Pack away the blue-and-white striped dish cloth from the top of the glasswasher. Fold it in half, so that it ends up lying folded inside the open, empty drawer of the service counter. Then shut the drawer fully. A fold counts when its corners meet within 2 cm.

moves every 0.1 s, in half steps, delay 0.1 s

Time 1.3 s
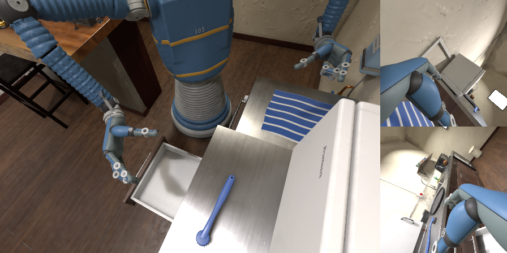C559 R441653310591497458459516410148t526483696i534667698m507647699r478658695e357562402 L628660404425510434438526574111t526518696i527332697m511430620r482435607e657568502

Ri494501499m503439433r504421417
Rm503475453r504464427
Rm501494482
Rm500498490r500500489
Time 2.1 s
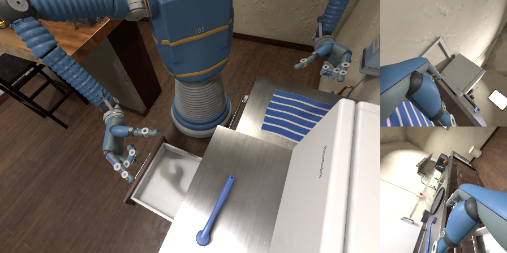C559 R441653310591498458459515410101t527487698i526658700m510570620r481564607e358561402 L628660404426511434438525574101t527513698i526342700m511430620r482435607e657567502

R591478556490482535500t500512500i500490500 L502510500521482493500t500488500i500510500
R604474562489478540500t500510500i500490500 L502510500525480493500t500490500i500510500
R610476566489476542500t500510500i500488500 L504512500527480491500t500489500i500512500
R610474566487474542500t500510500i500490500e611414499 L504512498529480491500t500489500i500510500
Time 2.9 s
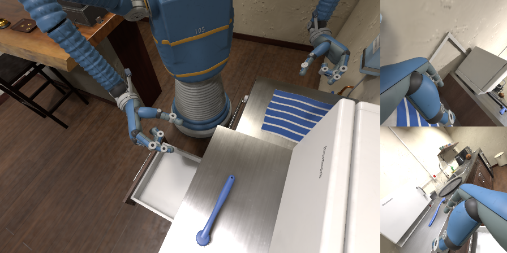C559 R474648329591534477479491403059t527513698i527627700m510570620r481564607e388535403 L630666403443535426424512564058t527485698i527374700m511430620r482435607e647549498

R625482566487474540500t500510500i501488500e651424533 L502514496527478491500t500490500i501512500
R630488561486474538500t500510500i501489500e657438534 L500514496527478491500t500490500i501511500
R635494555486476532500t500510500i500494500e656456528 L500514496523480491500t499490500i500506500
R636502546483478528500t500511500i500496500e653476520 L500514496519482490500t500489500i500504500
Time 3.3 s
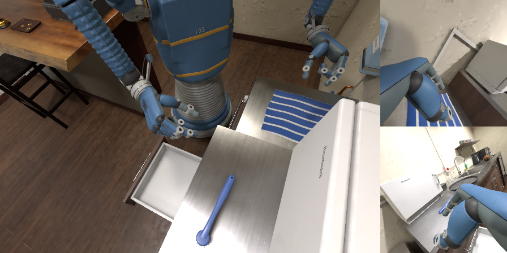C559 R494647339584553487496482402040t527525698i528613700m511570620r481564607e412523408 L631670402454549426417506556038t527473698i528387700m511430620r482435607e638540492

R637510538482478522500t500512500e646494511 L500514496517482490500t500495500
R639516532482480518500t500503499i500495499m500500499r500500499e642510506 L500514496513484490500t501495499i501507499m500500498r500500498
R640520526484480514500t500509498i501489498m500500496r500501496e637522502 L500514496511484491500t500496500i500501500m500500499r500500499
R640522524483480512500t500503500i499500500m500501500r500501500e633528503 L500514496511484491500t500494499i500505499m500500499
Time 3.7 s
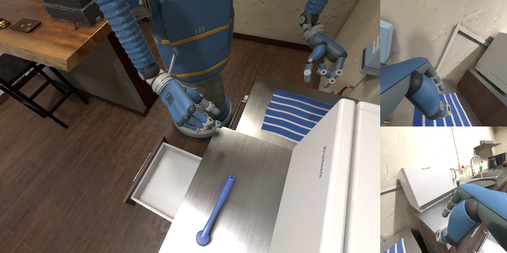C559 R516650344577563491511473404028t527536698i528609700m511570619r481564606e435522410 L632673401464557426412506548027t527464698i528392700m511430619r482435606e631537484

R639522522483482510500m500500501r500500501 L500514496511484491500t501489498i501508498m500500495r500499496
R640524524483482510500 L500512496509484491500t500499500i499498500m500500501r500500501
R639524522483482510500i500502500m500500501 L500512496509484491500
R639526522481482512500e619542520 L500514496511486491500
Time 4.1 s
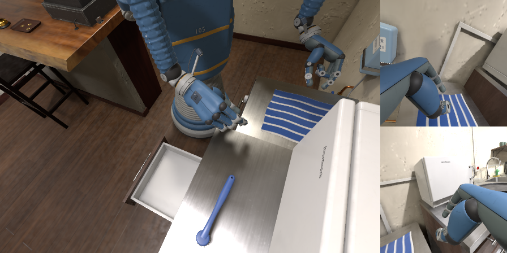C559 R538654347574567494523467408025t527539698i527610700m511570619r481565606e454526412 L633676400474563427409508540020t527458697i528394699m511430617r482435605e625537476

R639526520481482512500e598546511 L500516498513486490500
R637530518482480516500e581548503 L500516498515488490500
R637536516482478520500e557552485 L500518500521490489500
R628542511485474526500e548552480 L500518502527494489500
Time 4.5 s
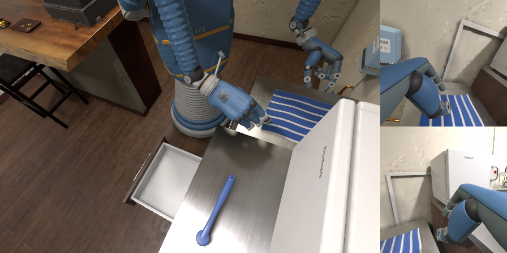C559 R561660350568573496536461415025t527539698i528610700m511570620r481565606e468533413 L634680400483569430406511533024t527460698i527390700m511430620r482435606e617536469

R618548506485472530500e537556472 L500520504533496488500
R605552502488472534500e531558468 L501520508537500490500
R595554499488472536500 L501520510541502489500
R584556498488472536500 L501518512543504489500
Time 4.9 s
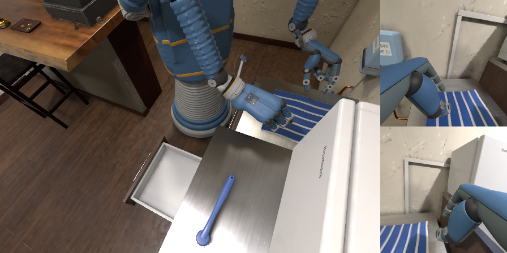C559 R580670351554584501556465425025t527539698i528610700m511570620r481565606e472540409 L635684401488581442406510533024t527460698i527390700m511430620r482435606e603531463

R580556497488472536500 L501518512545504489500
R578556497488472536500 L499518512545506489500
R578558495488474536500 L499520512545506489500
R576558493488474536500 L499520512543506487500
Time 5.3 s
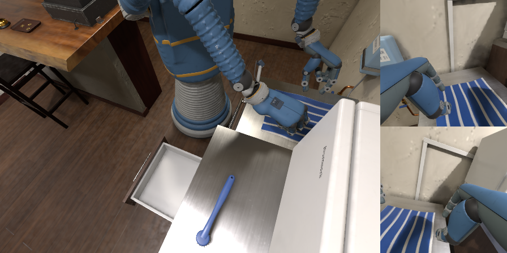C559 R593681351533594506575477438025t527539698i528610700m511570620r481565606e477552403 L636689404492593463408507538024t527460698i527390700m511430620r482435606e586528457

R576558493488474534500 L501520512543506487500
R573556489488476532500 L499520510541504487500
R567554488489478527500e542660467 L499518508539504489500
R549542490490482521500 L497514508531504492500
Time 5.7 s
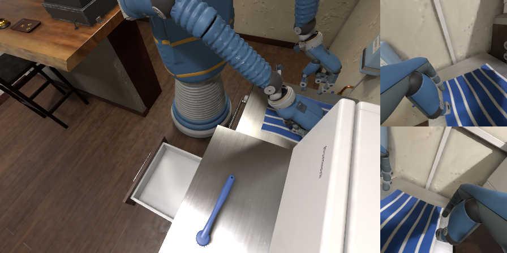C559 R604691351510599505587494451025t527539698i528610700m511570620r481565606e481573395 L637694407497599485409503542024t527460698i527390700m511430620r482435606e568531449

hold
L496500504
hold
hold
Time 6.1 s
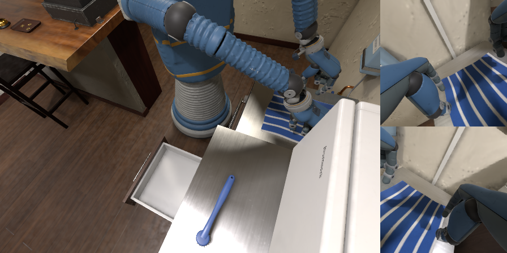C559 R609695350502600503590500457025t527539698i528610700m511570620r481565606e484582395 L637695408499600496410501544024t527460698i527390700m511430620r482435606e561533447

R496498496 L498498500500500498500
hold
R498498500
hold
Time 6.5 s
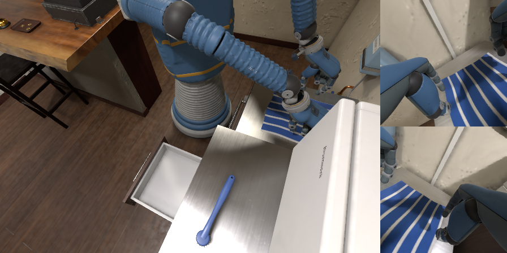C559 R609696349503600503590498457025t527539698i528610700m511570620r481565606e484582394 L637696408500600496410501544024t527460698i527390700m511430620r482435606e561534446

hold
R496494502 L498494502
R495492505 L496492502
hold
R495492505
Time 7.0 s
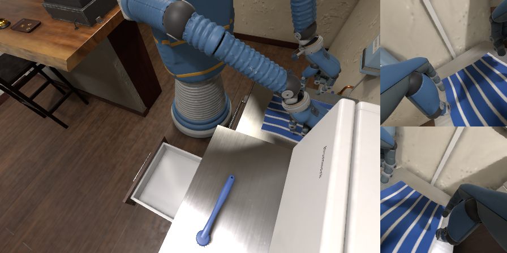C559 R609695350503600503590498457025t527539698i528610700m511570620r481565606e484581394 L637695408500600496410502544024t527460698i527390700m511430620r482435606e560533446

hold
L498496502
hold
hold
R496528504 L498528502
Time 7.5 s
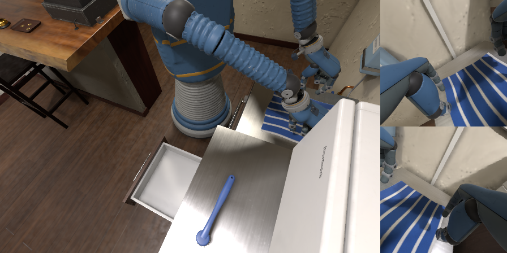C559 R609695350503600503590498457025t527539698i528610700m511570620r481565606e484580394 L637695409500600496410502544024t527460698i527390700m511430620r482435606e561533447

R499560506 L498560504
R499582506 L498582504500498500500
R498582504 L500580504
R496560502 L498558504
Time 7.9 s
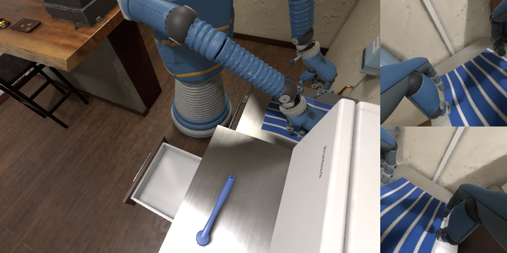C559 R609706350503600503590499457025t527539698i528610700m511570620r481565606e486588394 L637706409499600497410501543024t527460698i527390700m511430620r482435606e564542440

R494538503 L496538502
R495520505 L496520502
hold
hold
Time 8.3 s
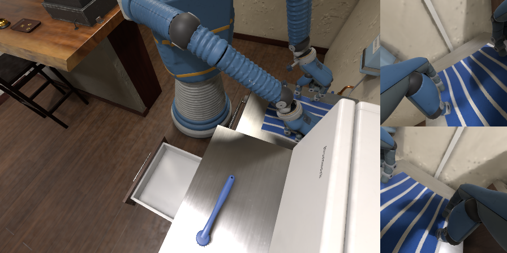C559 R609711350503600503590498457025t527540698i528610700m511570620r481565606e487590395 L637711409500600496410501543024t526460698i527390700m511430620r482435606e566546438

hold
Rt500505500i500496500 Lt500497500i500504500
Rt500506500i500495500 Lt500496500i501505500
Ri500495500
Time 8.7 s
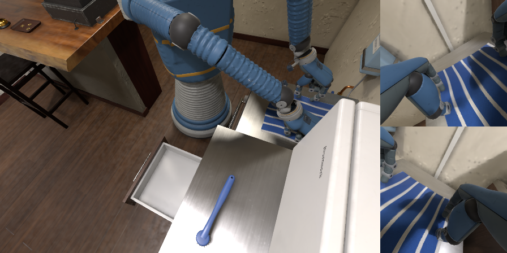C559 R608711350503600503590499457020t527543698i528608700m511570620r481565606e487591395 L637711409499600496410501543021t526459698i528393700m511430619r482435606e566546438

Rt499505500i500495500 L496502502t500496500i501505500
Rt500505500i501495500 Li500505500
Ri501495500 Lt500497500
Rt500505500i501495500 Lt500497500i500505500
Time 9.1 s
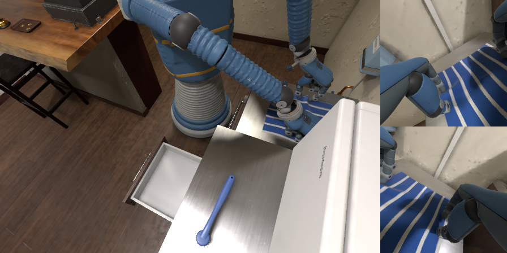C559 R609711350503600503590499457013t527548698i529602700m511570620r481565606e487591395 L637711409499600496410501543016t527456698i529398700m511430619r482435606e566546438

Rt500505500i500495500 Lt500496500i501505500
Rt500505500i500495500 Lt500496500i501505500
Rt500505500i500495500 Lt500496500i501505500
Rt500505500i501495500 Lt500496500i500505500
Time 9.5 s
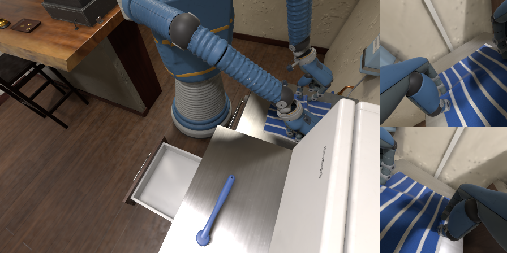C559 R609711350503600503590499457005t527552698i529596700m511570620r481565606e487591395 L637711409500600496410501543009t527451698i530404700m511430619r482435606e566546438

Rt500506500i501495500 Lt500496500i500505500
Rt500506500i501495500 Lt499496500i500505500
Rt500506500i500495500 Lt500496500i501505500
Rt500506499i500495500 Lt500496500i501505500
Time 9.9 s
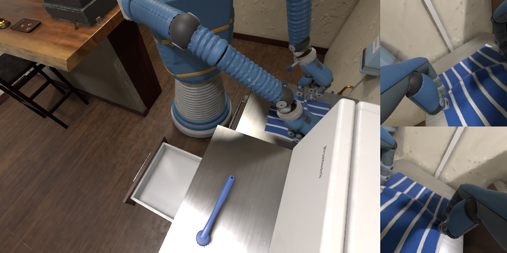C559 R609711350503600503590499457000t527558699i530590700m511570620r481565606e487591395 L637711409500600496410502543001t527447698i530410700m511430619r482435606e566546437

Rt500507499i501494500 Lt500496500i501505500
Ri501494500 Lt500496500i501505500
Rt500505500i501494499 Lt499496500i500505499
Rt500505500 Lt499496500i500505499
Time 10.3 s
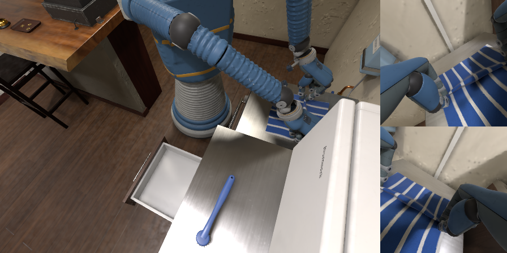C559 R609711350503600503590498457000t527562699i531586701m511570620r481565606e487591395 L637711409500600496410502543000t527442698i531416700m511430619r482435606e565546437

Rt500502499 Lt499496500
R496504504t500506498i501492498m500500498r500500498 Lt500498499
Rt501510496i502488496m500499495r500500495 Lt500494498i501508498m500500497r500500497
Rt501512496i502488496m500499495 Lt501491497i502511496m500501495r500500495
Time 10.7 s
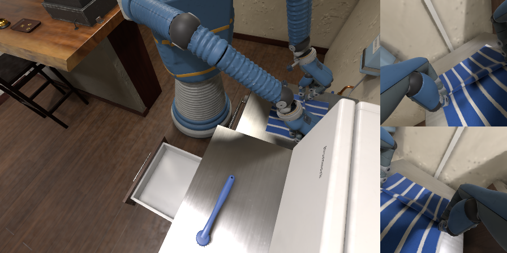C559 R609711350503600503590498457000t527562699i531584701m511570617r481565604e487591395 L637711409500600496410501543000t527441698i530416701m511430619r482435606e566546438

Rm500500495r500500495 Lm500501495
Rm500500495r500500495 Lt501489498i502510497m500500495r500500495
Rm500500495 Lm500500495r500500495
Rm500500495r500501496 Lm500500495
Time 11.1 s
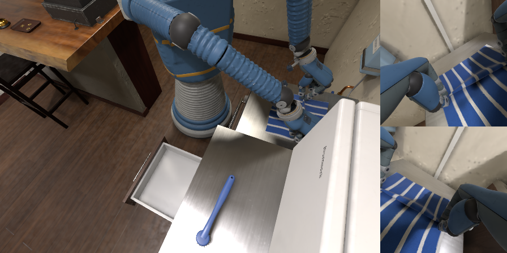C559 R609711350503600503590498457000t527562698i531584701m511570611r481565598e487591395 L637711409499600496410501543000t527442698i531417700m511430612r482435599e566546438

Rm500500495r500501496 Lt500489497m500500495r500499496
Rm500500495r500501496 Lm500500495r500499496
Rm500500495r500501496 Lm500500495r500499496
Rm500501496 Lm500499496r500499496
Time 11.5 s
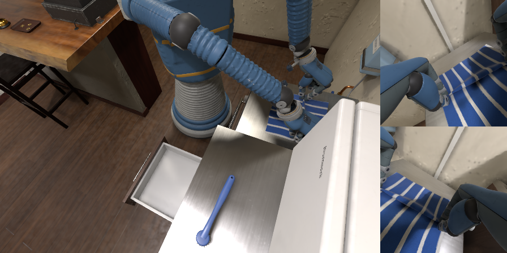C559 R609711350503600503590498457000t527562698i531584701m511570604r481566593e487591395 L637711409499600496410501543000t527441698i531416700m511430605r482434594e566546438

R496496504t500508497i501491497m500501499r500501499 Lm500499497r500498497
R496482504t500495499i499505500m500500507r500499506 Lm500498497
R496476504t500483500i497520500m500499515r500497510 Lr499498499
R498476502t500476500i498520499m500500515r500496511
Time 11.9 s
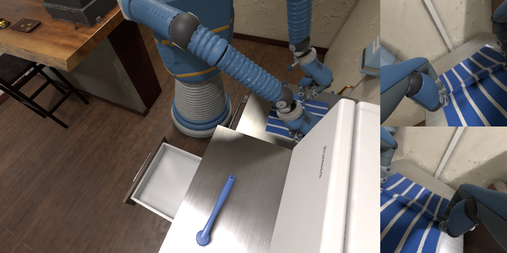C559 R609710350503600503590498457000t527557698i530590700m511570610r481565597e487590395 L637711409499600496410501543000t527441698i531417700m511428601r481432591e566546438

R498482502t500481500i498522499m500500508r500500509
Rm500501504
Ri499507500m500500501
Rr500500501
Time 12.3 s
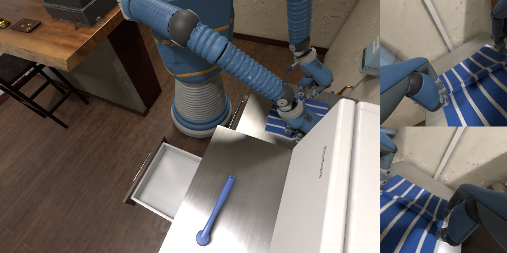C559 R609708350503600502590498457026t527539698i528611699m511570620r481565606e487588395 L637711409499600496410501543000t527441698i531416700m511428601r481431590e566546438

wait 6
R505496511500502502500t500504500i500496500
R512496519500502504500
R519498524t500504500
R519502524500500504500t500503500i500496500
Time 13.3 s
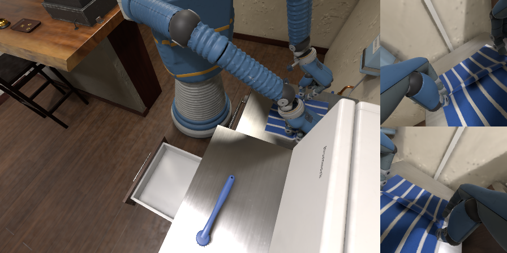C559 R610708351502600503590499456022t527541698i528608700m511570619r481565607e489589396 L637711409499600496410501543000t527441698i531416700m511428601r481431590e566546438

R512508515500500504500t499503500
R505512509i500496500
R500514504t500503500
R498512502t501500500i500499500
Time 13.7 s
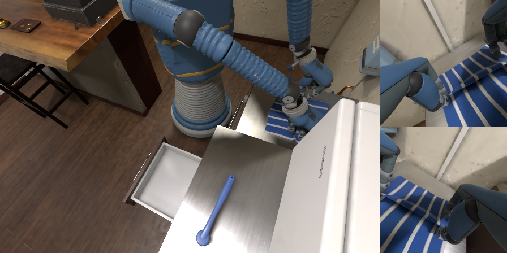C559 R612710354499600504590502456017t526544698i528604700m511570619r481565607e491592398 L637711409499600496410501543000t527441698i531416700m511428601r481431590e566546438

Rt500504499i500496499m500500497r500500497
Rt500499500i500501500m499500500r500500499
Rt500502500i500498500m500500499r500500499
Rt500504499i500496499m500500496r500501496
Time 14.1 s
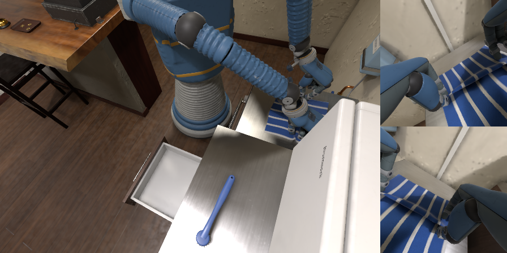C559 R613711353500600503590501456014t527546697i529602699m511570618r482565605e492592398 L637711409499600496410501543000t527441698i531416700m511428601r481431590e566546438

Rt501507499i501494499m500499495r500500495
Ri501494499m500500495r500500495
Rm500500495r500500495
Rt500502500i500498500m500500495r500501495
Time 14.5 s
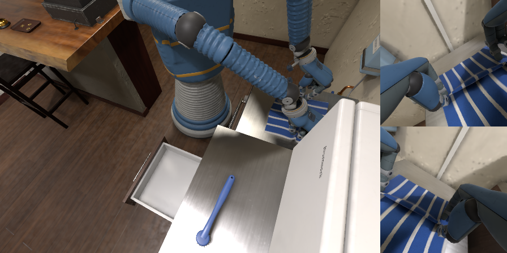C559 R613711353500600503590501456005t527552696i529596698m511570613r482565600e492592398 L637711409499600496410501543000t527441698i531416700m511428601r481431590e566546438

Rt499500500i500500501m500500495r500501496
Rt500502500i500498500m500500495r500501496
Rt500503499i500497499m500500495r500501496
Rt500504500i500496499m500500495r500501496
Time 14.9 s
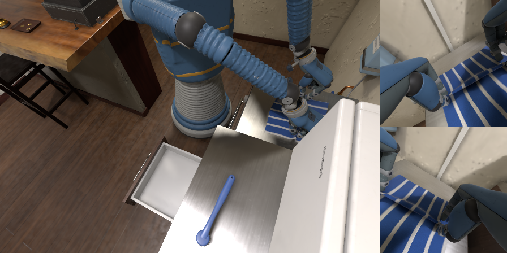C559 R613711353500600503590501456003t527554696i530595699m511570606r481566594e492592398 L637711409499600496410501543000t527441698i531416700m511428601r481431590e566546438

Rm500501496r500502497
Rm500502497r500502498
Rt500502500i500498500
Rt500503500i500498500
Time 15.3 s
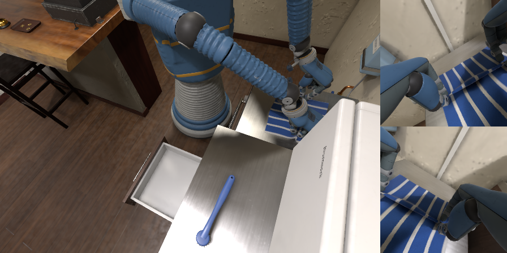C559 R613711354500600503590501456000t527557696i530591698m511572601r481569590e492592398 L637711409499600496410501543000t527441698i531416700m511428601r481431590e566546438

Ri500497500
Rt500503500
Rt500502499i501497499
Rt500503499i501497499
hold
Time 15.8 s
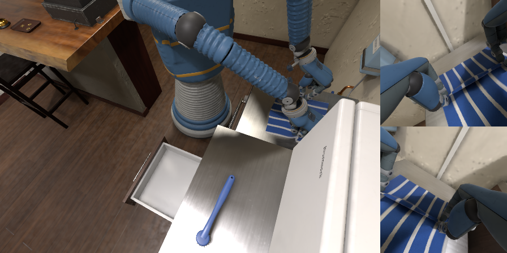C559 R612711354500600504590502456000t528562696i531588698m511572601r481569590e492593398 L637711409499600496410501543000t527441698i531416700m511428601r481431590e566546438

R496498502i500498500
hold
R496498502500500498500
R492498503497500494500e491514489
R491498505497498492500e486508487
hold
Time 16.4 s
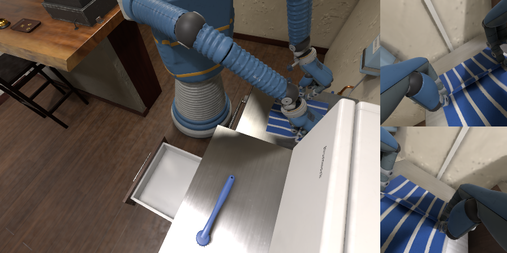C559 R612711354502600503590499456000t528562696i531587698m511572601r481569590e490591397 L637711409499600496410501543000t527441698i531416700m511428601r481431590e566546438

hold
R496498504500500498500
Ri500498500
hold
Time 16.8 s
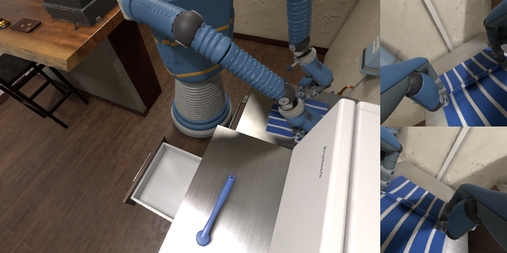C559 R612711354504600502590498457000t528562696i531588698m511572601r481569590e490590397 L637711409499600496410501543000t527441698i531416700m511428601r481431590e566546438

hold
Rt500501500
Rt500502500i500498499
R496490502 L498496504500500498500
R496478502 L498484504500500496500
R496460502498500498500 L496470504499500494500
R496444502497500494500 L495452505497500490500
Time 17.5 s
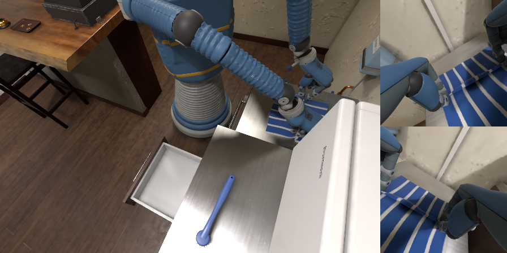C559 R612710354504600502590498457000t527562696i530587698m511572601r481569590e489588397 L637710409500600496410502543000t527441698i531416700m511428601r481431590e564545438

R493434505495500491500 L493440505495500489500e459478511
R491432505495500489500 L489436505494500487500e461474515
R491446505495500491500 L490448503495500489500e473480513
R493466505497500494500 Le487490506
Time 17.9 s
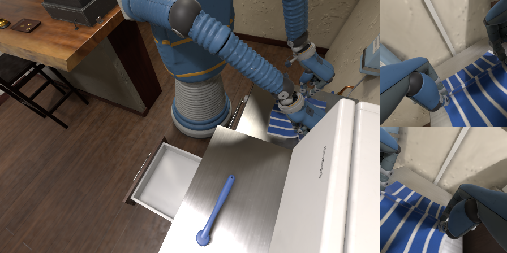C559 R611701354509600499590491456000t527562696i530587698m511572601r481569590e488577399 L637701410506600493410509543000t527441698i531416700m511428601r481431590e557540441

R496486504 L496486500500500496500
hold
hold
hold
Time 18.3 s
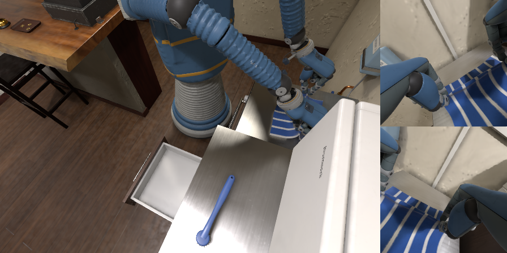C559 R611698354511599499589490457000t527562696i530587698m511572601r481569590e488575399 L636699409509599492410511543000t527441698i531416700m511428601r481431590e555540441

hold
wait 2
L496496500
hold
hold
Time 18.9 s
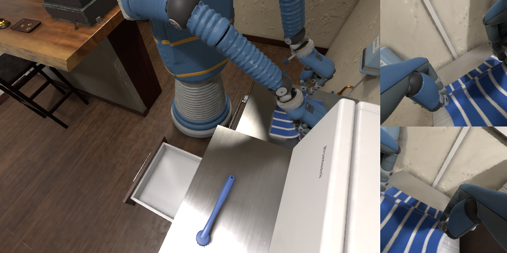C559 R611698354511599499590490457000t527562696i530587698m511572601r481569590e488575399 L636699409509599492410511543000t527441698i531416700m511428601r481431590e555540441

hold
R496492504498500498500 L498492500
R491478507495504491500 L494476501495500493500e498496502
R483460510492506481500 L488458501488502487500e487488510
